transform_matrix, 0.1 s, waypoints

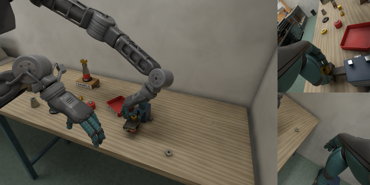R 459 -23 200, 0 0 -100, 100 0 0, 96, tips 15 -12 123, 21 106 124, 4 106 125, -13 107 122. L 505 222 78, 1 -1 -100, 94 35 0, 30, tips 15 -24 125, 24 -69 125, 6 -69 126, -10 -40 66. Base. Camera 763 -308 597, -34 76 -56, 92 40 -1
right matrix: -0.001 1.000 0.000 0.459 1.000 0.001 -0.001 -0.023 -0.001 0.000 -1.000 0.200; gripper: 0.096; thumb: 0.015 -0.012 0.123; index: 0.021 0.106 0.124; middle: 0.004 0.106 0.125; ring: -0.013 0.107 0.122
left matrix: -0.351 0.936 0.009 0.505 0.936 0.351 -0.012 0.222 -0.014 0.004 -1.000 0.078; gripper: 0.030; thumb: 0.015 -0.024 0.125; index: 0.024 -0.069 0.125; middle: 0.006 -0.069 0.126; ring: -0.010 -0.040 0.066
base: 0.000 0.000 0.000

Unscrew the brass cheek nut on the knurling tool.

right matrix: -0.001 1.000 0.000 0.459 1.000 0.001 0.000 -0.023 0.000 0.000 -1.000 0.200
left matrix: -0.022 1.000 0.009 0.505 1.000 0.022 -0.004 0.222 -0.004 0.009 -1.000 0.078; gripper: 0.021; thumb: 0.015 -0.029 0.125; index: 0.024 -0.065 0.125; middle: 0.006 -0.065 0.126
